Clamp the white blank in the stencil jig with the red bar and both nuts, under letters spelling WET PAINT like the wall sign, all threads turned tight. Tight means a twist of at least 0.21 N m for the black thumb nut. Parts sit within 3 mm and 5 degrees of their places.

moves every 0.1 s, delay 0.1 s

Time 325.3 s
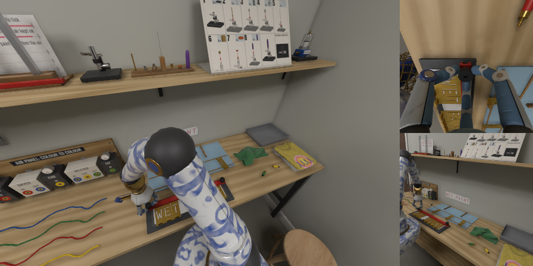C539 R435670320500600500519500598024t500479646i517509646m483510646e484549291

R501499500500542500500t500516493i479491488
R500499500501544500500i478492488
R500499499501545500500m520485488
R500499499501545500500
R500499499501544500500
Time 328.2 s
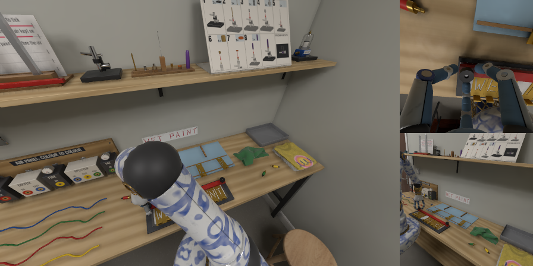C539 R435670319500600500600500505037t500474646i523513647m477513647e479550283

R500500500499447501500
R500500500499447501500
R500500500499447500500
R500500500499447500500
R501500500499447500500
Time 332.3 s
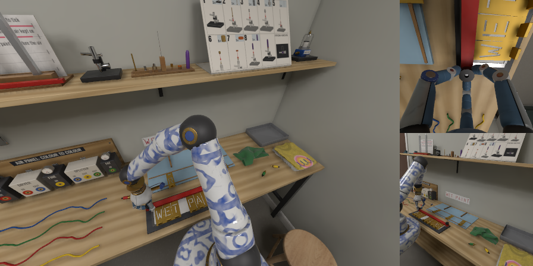C539 R434670320500600500480500402023t500480646i519509647m486510646e497556314

R500499500500523500500t500523488i468486479m524483482
R500499500500522500500i467488479m523481482
R500499500500522500500m523480482
R500499500501523500500
R500499500501523500500i466490479
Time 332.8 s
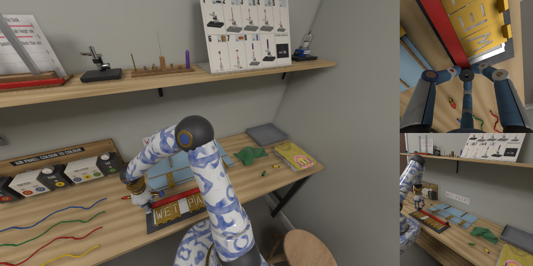C539 R434671320500600500440500420022t500480646i520507646m487511646e495554311

R500499500500522500500m522479482
R500499500500522500500
R500499500500522500500
R500499500500523500500t501522488i465491479m522478482
R500499501501523500500t501522488i465493480m521477482
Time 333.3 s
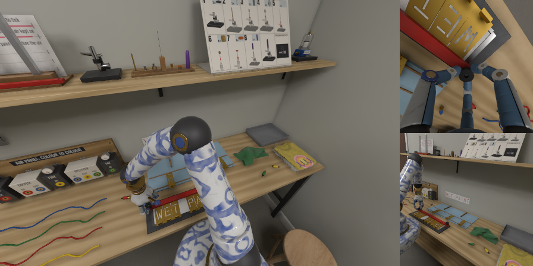C539 R434671320500600500413500451022t500481646i520505646m488512646e493553307

R500499501501523500500
R500498501500522500500t501522488i463497479m518474482
R500499501500516500500t501522488i462498479m517472482
R500499500500511500500t501522488m515470482
R500498500500509500500
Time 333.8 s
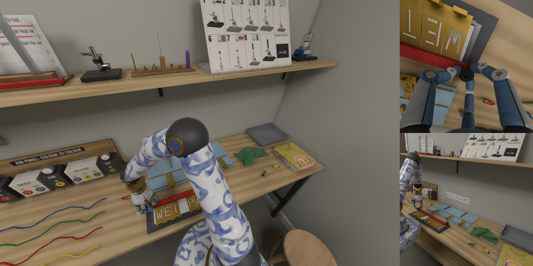C539 R434671320500600500401500484022t500480646i520505646m491514645e491552304

R500500500500497500500t501522487i462498478m513468482
Rt501523488m512467482
Rt502523488i462498479m512467482
Rt502523488i465495479m512467482
Rt502523488
Rt501514494i478493489m513481489
Rt500503499i496499499m502496499
Rt500499500i500501500m499500500
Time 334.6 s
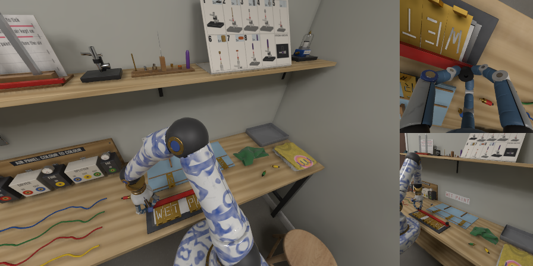C539 R434671320500600500402500482022t500480646i517509646m491514645e491552304

Rt500499500i500501500m498500500
Rt500498500i500502500m497500500
Rt500498500i501502500m497500500
Rt500494499i504504499m490501500
Rt500495500i504504499m489502501
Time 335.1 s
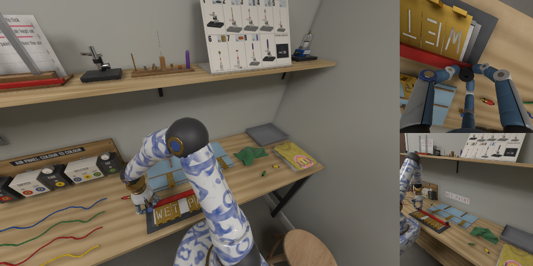C539 R434671320500600500401500483028t500477646i520510647m489516645e491552304

Rt500498500i503503500m490499501
Rm495498501
R500496500m497497500
R500487500m499498500
R501477500501500502500t500495500i504502500m495501500
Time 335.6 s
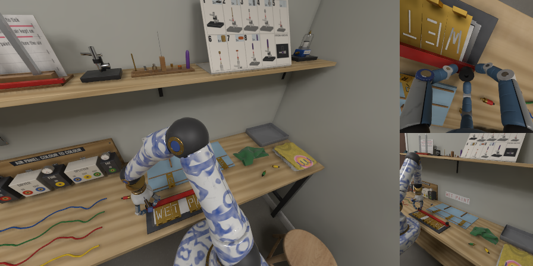C539 R434671320500600500401500484038t500473646i524514647m477515646e492552304

R501468499504500505500t500489500i509505500m491505500
R502461498505500508500t500485500i513507500m487508500
R503457498506500509500i510506500
R504457498506500509500
R504460498506500510500m497501500
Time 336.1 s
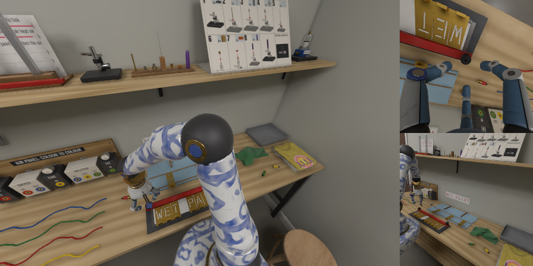C539 R435654320491599506402492483061t500461646i533519647m467519647e503542291

R504465498506500510500
R504471498506500509500
R502479499505500508500
R501490500
hold
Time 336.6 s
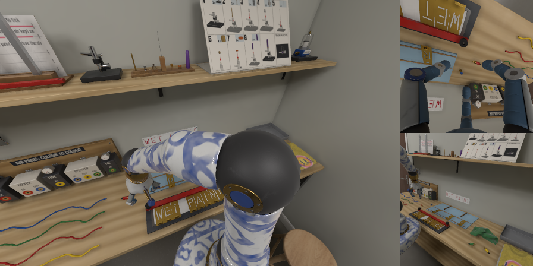C539 R436634319472594519405475481069t500457646i537521647m463521646e515536270

hold
hold
hold
R500499500
hold
hold
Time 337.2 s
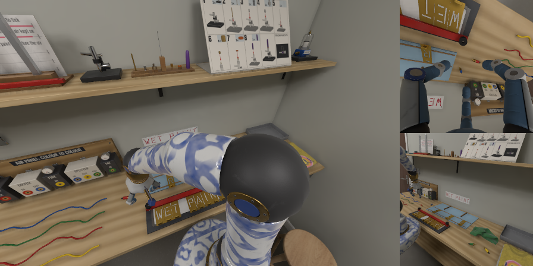C539 R437633319471594519405475481069t500457646i537521647m463521646e515536269

hold
hold
hold
hold
R500500500
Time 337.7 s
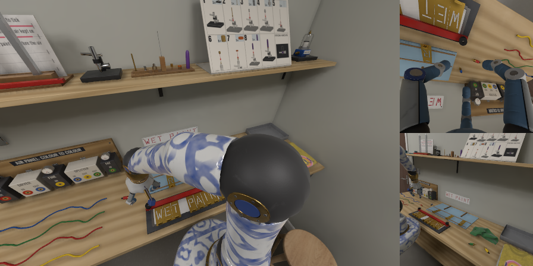C539 R437633319471594519405475481069t500457646i537521647m463521646e515536269

hold
hold
hold
hold
hold
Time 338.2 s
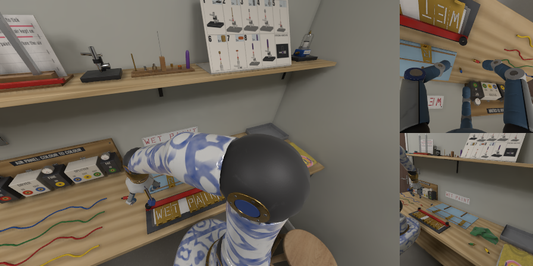C539 R437633319471594519405475481069t500457646i537521647m463521646e515536269

done
